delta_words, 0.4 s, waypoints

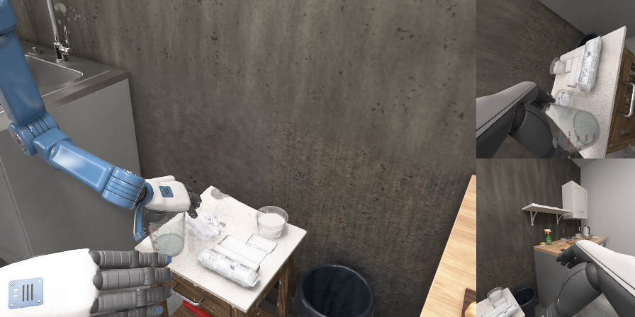R -187 520 477, 37 67 65, 92 -36 -14, 136, tips 21 -15 175, 30 148 177, 6 149 178, -18 150 173, -40 147 146. L -198 829 970, -22 87 44, -89 0 -45, 136, tips 21 16 175, 30 -149 177, 5 -149 178, -18 -150 173, -40 -146 147. Camera 962, 1 53 85, 100 -1 0

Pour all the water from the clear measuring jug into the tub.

R right 0 L down 6 away 1 tipaway 0t500496501i500506501m500504500r500504500l500503502
